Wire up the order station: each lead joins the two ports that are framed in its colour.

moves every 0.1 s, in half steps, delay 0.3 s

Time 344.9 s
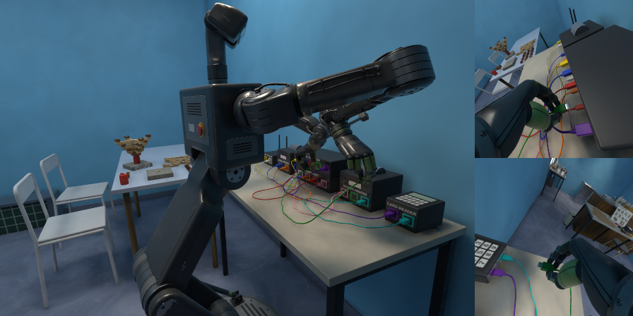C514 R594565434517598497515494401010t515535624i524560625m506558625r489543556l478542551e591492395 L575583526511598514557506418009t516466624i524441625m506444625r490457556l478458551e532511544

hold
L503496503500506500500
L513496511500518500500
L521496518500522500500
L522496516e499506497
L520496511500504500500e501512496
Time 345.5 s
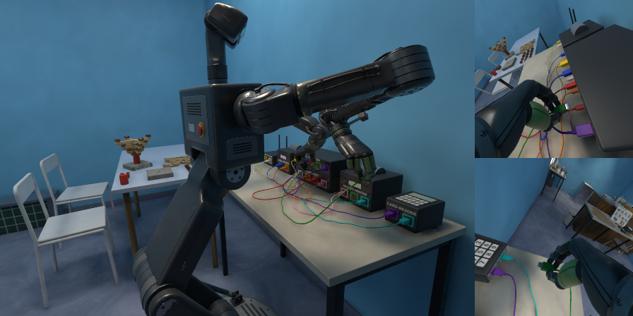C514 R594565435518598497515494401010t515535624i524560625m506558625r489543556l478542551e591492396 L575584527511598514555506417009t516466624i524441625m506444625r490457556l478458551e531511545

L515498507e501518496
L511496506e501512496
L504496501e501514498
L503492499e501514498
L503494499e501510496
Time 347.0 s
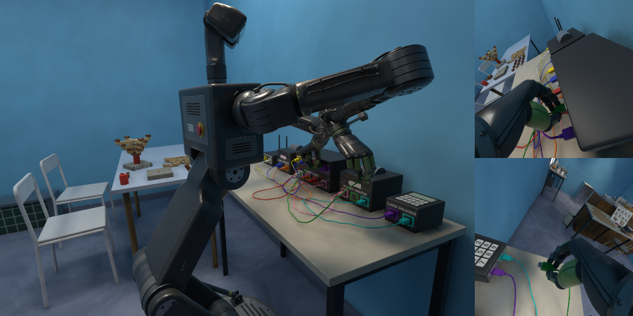C514 R593565435518598497515494401010t515535624i524560625m506558625r489543556l478542551e591492396 L582583530511599513546506411009t515466624i524440625m505444625r490457556l478458551e531516545

L520494498
L522496499
L520496503
L519496506
L518496508
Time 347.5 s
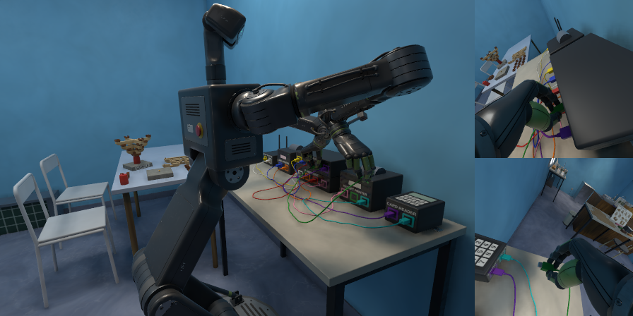C514 R593565435518598497515494401010t515535624i524560625m506558625r489543556l478542551e591492396 L584583530510599513547507412009t516465623i524439626m505444625r490457556l478458551e532519543

L518496510
hold
L518494508
hold
hold
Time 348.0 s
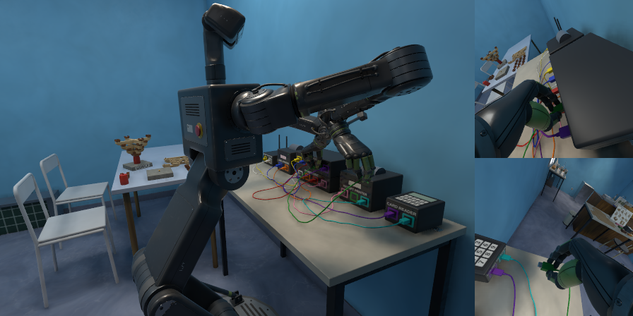C514 R593565434518598497515494401010t515535624i524560625m506558625r489543556l478542551e591492396 L584583530510599513547507412009t516465623i524438626m505444625r490457556l478458551e532519543

hold
L506496502501500498500t502478491
L498498499500500500500t501485495i498510497m501507496r500501502l500501501
L496498499t500499499i499500499m501496499r500502506l501502505
L496496499t499508501i500494500m501489500l501502506
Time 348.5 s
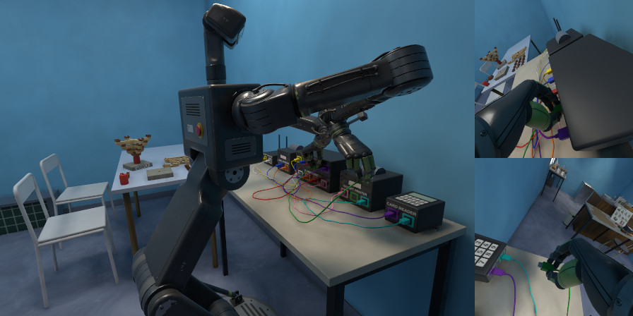C514 R593565435518598497515494401010t515535624i524560625m506558625r489543556l478542551e591492396 L584583530510599513546507412009t516465623i524439626m505443625r490457556l478458551e532518543

L494488498t498510501i500493500m501488501r500502508
R493498502 L490480499500500500500t498511501i500494500m501489501r500501505
R488504511 L479472495t499505501i500497500m500495501r500501503l500500502e497478509
R480514521 L465468492t500501500i500500499m500499500r500500502e495462515
R472526533 L437474491i500501500m500502500l500500502
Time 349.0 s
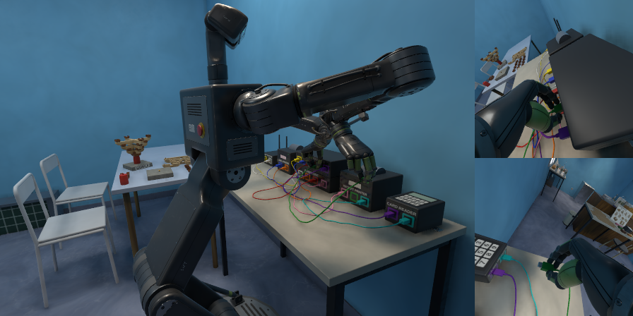C514 R594565435517598496515494401010t515535624i524560625m506558625r489543556l478542551e591492396 L584582530510599513546507412021t516470624i524434626m506435625r490459562l479460556e532518544

R467534542 L416484499500498500500
R464536545 L415492526499494502500e476422534
R464536545502500501500 L423496554499492504500l500501501e470394532
R464536545 L425494565499490504500e457434547
R464536545 L424498563496492505500e451462551
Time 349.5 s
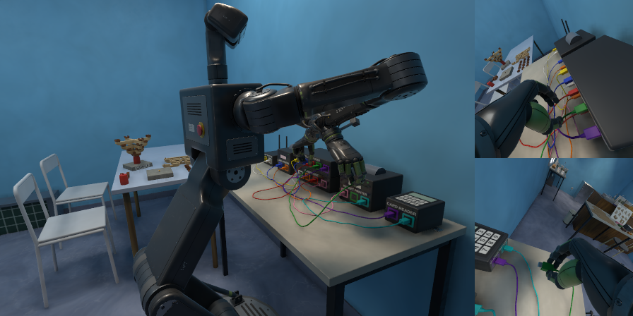C514 R589571441518598496515493401010t515535624i524560625m506558625r489543556l478542551e594495406 L571576528510599513547507412028t515475624i524432625m507431625r490460566l478460559e528512551

R464536545 L419498559497494503500e448462548
R464536543 L415498551499494502500e446472547
R462536542 L421502541499494502500
R464536543 L432504532499494504500
R468532540 L450508523
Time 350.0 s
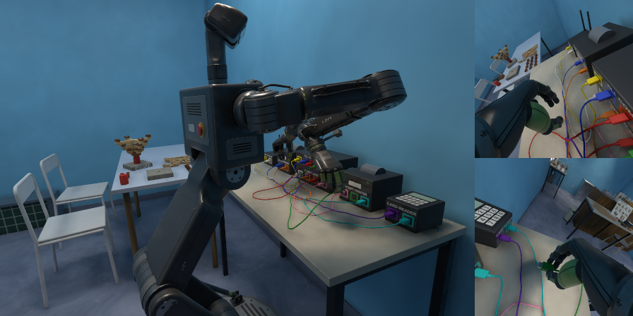C514 R579581454518598496515494401010t515535624i524560625m506558625r489543556l478542551e595502425 L550575544506599512552507415028t515475624i524432626m507432625r490460567l478461560e516493563

R472528533 L467510516501496503500
R480520523 L483506507
R487514514
R494506506
hold
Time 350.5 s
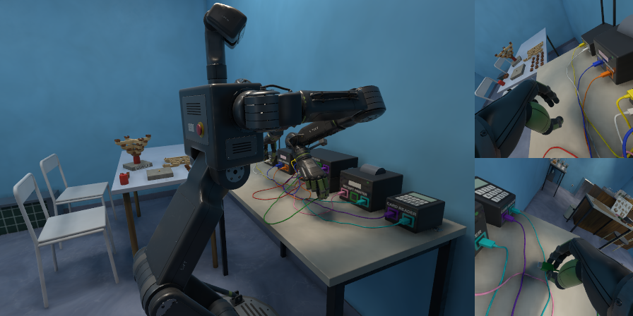C514 R571591465518598496515493401010t515535624i524560625m506558625r489543556l478542551e592511440 L534577553504599512556507418028t515475624i524432626m507432625r490460567l478461560e505492573

hold
hold
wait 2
R501498496501500498500 L501498496
hold
hold
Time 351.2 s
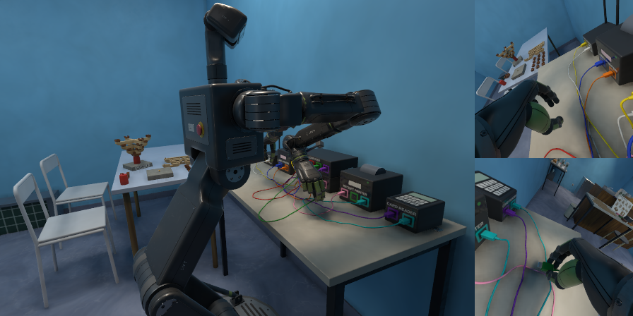C514 R569593467518598496515494401010t515535624i524560625m506558625r489543556l478542551e592513443 L533578553504599512556508418028t515475624i524432626m507432625r490460566l478461560e505492573

hold
R517504506500498500500
R537510515
R557518524500496500500
R573522529500494500500
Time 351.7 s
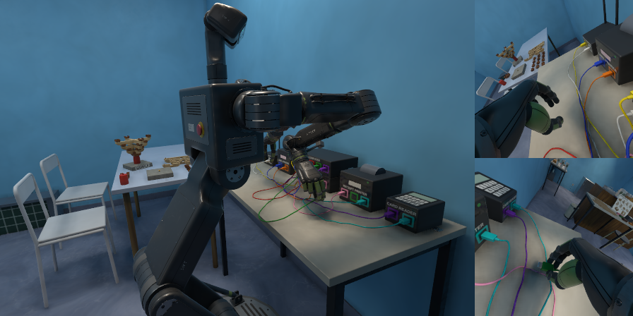C514 R570593467518598497515494401010t515535624i524560625m506558625r489543556l478542551e592513443 L534578553504599512556508418028t515475624i524432626m507432625r490460567l478461560e505492573

R575520528t502519493i498490496
R566514524500498500500t502521492i497489496m500490495
R550510521t502524491i497487496m500489495
R537506517t503525490i497487495
R524504510t502521492i498488496m499490496
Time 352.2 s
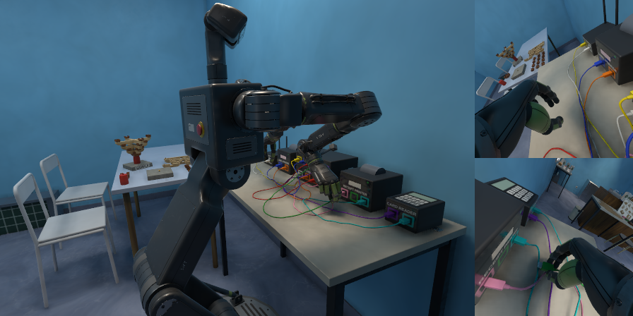C514 R588599474518598497518493402010t515535624i524560625m506558625r489543556l478542551e592514442 L534578553503599512556508418028t515475624i524432626m507432625r490460566l478461560e505492573

R515502505t502517494i499490496m499492496
R508500501i499490497
hold
hold
hold
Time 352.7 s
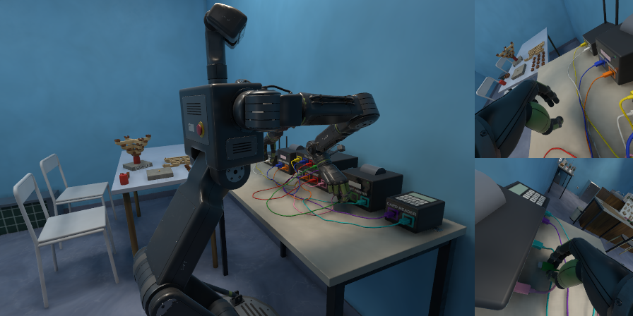C514 R596601477518598497519494402009t515535624i524560625m507558625r489543556l478542551e591515444 L534578553504599512556508418028t515475624i524432626m507432625r490460567l478461560e505492573

R510498501501498498500
R521498505
R527498509
R525498508
R517498506
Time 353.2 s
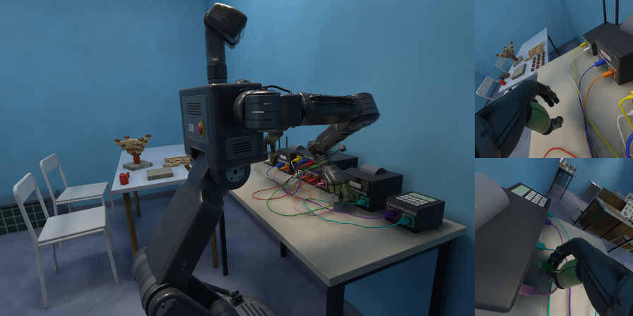C514 R598601478519598497520494402010t516535624i524560626m507558625r489543556l478542551e591515444 L534578553504599512556508418028t515475624i524432626m507432625r490460567l478461560e505492573

R511498506
R505496504
R503494505t502519493i498489496m499491496
R503492505t502522492i498488496m499490496
R503492505t502524491i497487495m499489495 L500498500
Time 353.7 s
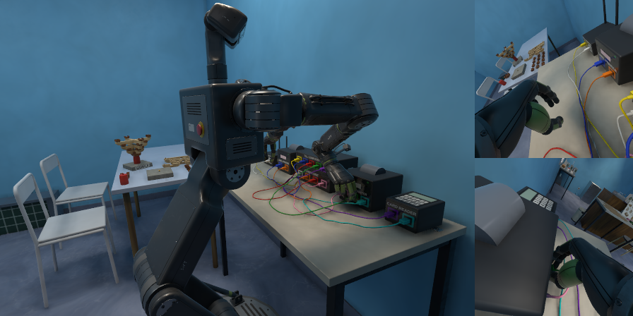C514 R603601480518598497520494402010t516535624i524560626m507558625r489543556l478542551e591516445 L534578553504599512556508418028t515475624i524432626m507432625r490460567l478461560e505492573

R503496503t502525490i497486495
R506498502
hold
R506496502
hold
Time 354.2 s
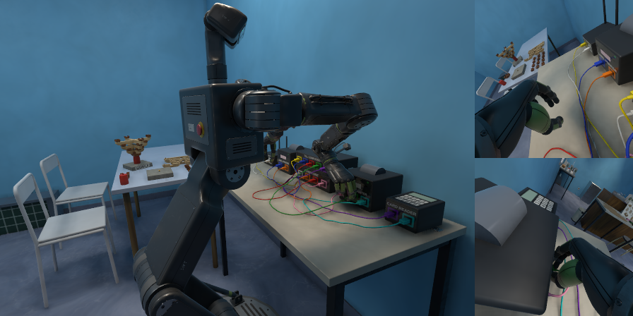C514 R603600481518598497519494402009t515535624i523560626m506558625r489543556l478542551e590515445 L534578553503599512556508418028t515475624i524432626m507432625r490460567l478461560e505492573

hold
R509496505
R509494510
R511492512
R514492513
R516494516
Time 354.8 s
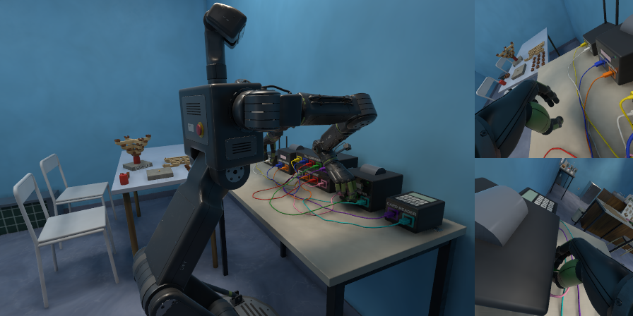C514 R604600481518598497519494402009t514535624i523560626m506558625r489543556l478542551e590516446 L534577553504599512556508418028t515475624i524432626m507432625r490460567l478461560e505492573

R518494517
R518492515
R516494510
R516494508
R516494508
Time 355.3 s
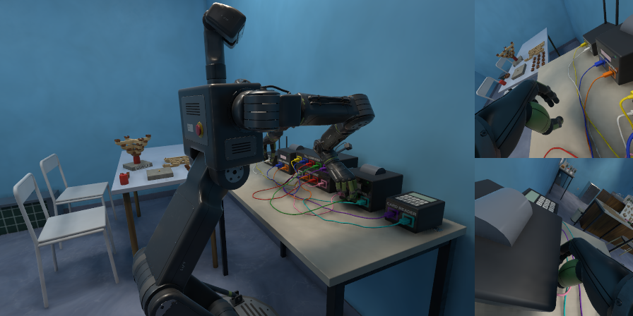C514 R605600482517598496519493402009t515537624i523562626m505559625r489543556l478542551e590516447 L534577553504599512556508418028t515475624i524432626m507432625r490460567l478461560e505492572

hold
hold
R506494502503500497500m500487494 L516484484500508500500t500506500i500494500m500494500
R497496497501500498500t502515494i499489496m500492496r500499502l500500501 L532466469498514499500t500507500i500493500m500493500
R495496496500498500500t501500499i500499498m501501499r500499503l501498505 L544452456498516499500
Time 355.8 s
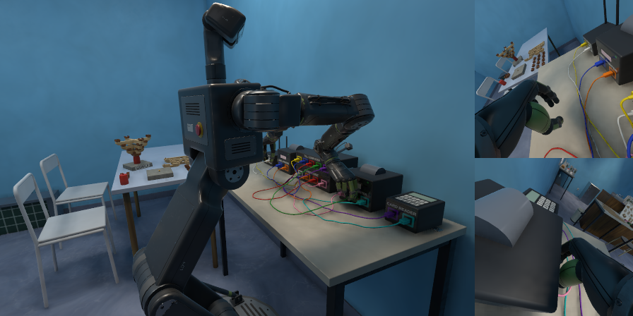C514 R605600482516599496519493402009t514537624i523562626m505560625r489543556l478542551e590516447 L533577553504599512556508418028t515475624i524432626m507432625r490460567l478461560e505492573

R494494498t500490500i500505499m501508500r500498508 L548446453500518500500
R494486498t500489501i500506500m501509501r500499505l501498506 L536454457500516500500
R491478497t500489501i500506500m501509501 L523466470501512498500e517468470
R482472492t500495500i500503500m500504500r500500502l500500503 L511482485e510474478
R474468485t500499500i500501500m500501500r500500502 L502494494500502500500
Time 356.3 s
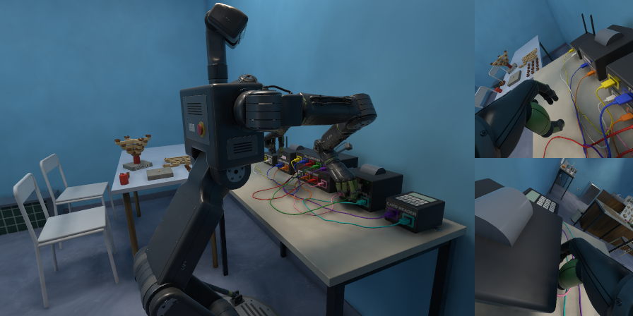C514 R605600482516599496520493402017t515532624i524565625m506563625r490541561l479540556e590516446 L544567543505599511545507411041t515481624i524425626m507425625r490460567l478461560e510487567

R455462472499496502500m500499500e509466480 L498498499e500502500
R441458457499492502500t500494500i500506500m500505500r500500502
R453454440497486501500m500506500 L498498499
R472452427497482503500t500494500r500499501
R478450421498480506500r500499501
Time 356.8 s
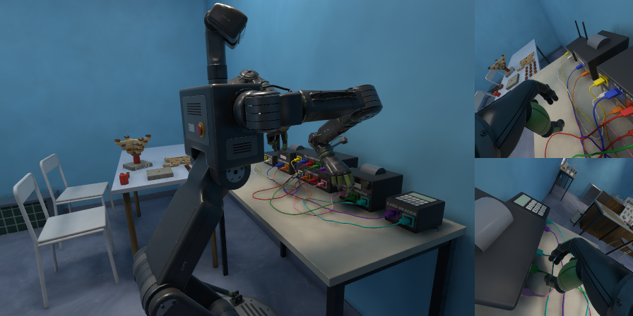C514 R597591477516599497522493403029t515525624i524569626m506569625r490541564l478539559e592510443 L546564540506599510541507409041t515481624i524425626m507425625r490460567l478461560e513482562

R475450424499480504500
R472456433497482503500
R471462444497486503500
R474472459497490501500
R482482473497492501500
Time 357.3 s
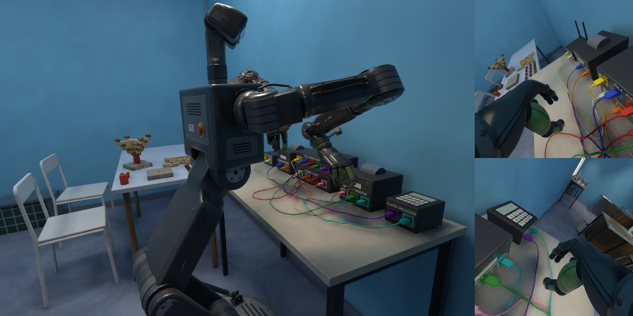C514 R588578458514599499539493408041t515519624i524575625m506575625r490540566l478539559e595498425 L546564540506599510541507409041t515481624i524425626m507425625r490460567l478461560e512483563

R490490486
hold
hold
hold
hold
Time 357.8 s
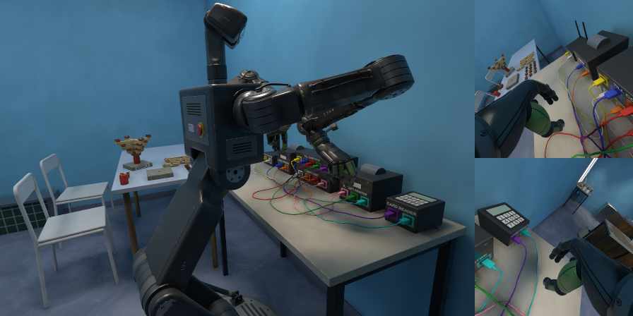C514 R584573449513599499546493412041t515519624i524575625m506575625r490540566l478539559e595494416 L546564540506599511541507409041t515481624i524425626m507425625r490460567l478461560e512483562

hold
R496498501
L497498501
hold
hold
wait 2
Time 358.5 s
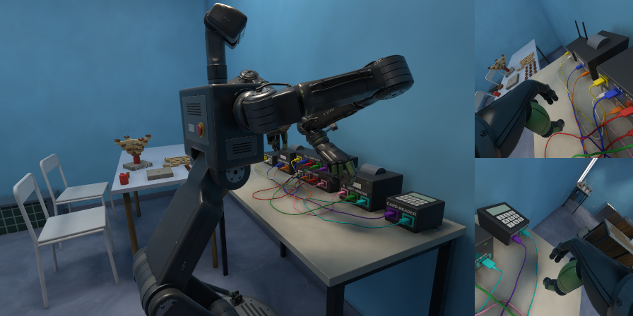C514 R583573450513599498546493412041t515519624i524575625m506575625r490540566l478539559e595494416 L546564540506599511541507409041t515481624i524425626m507425625r490460567l478461560e512483563

hold
hold
hold
hold
hold
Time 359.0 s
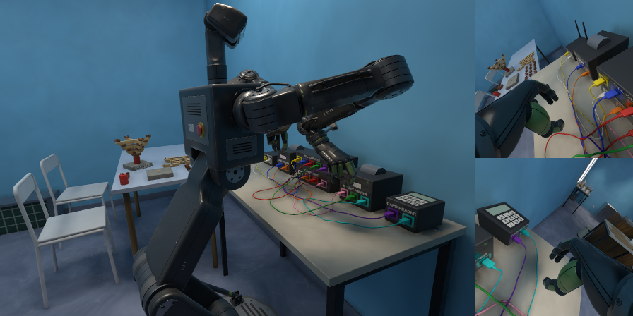C514 R583573450513599498546493412041t515519624i524575625m506575625r490540566l478539559e595494416 L546564540506599511541507409041t515481624i524425626m507425625r490460567l478461560e512483563

done
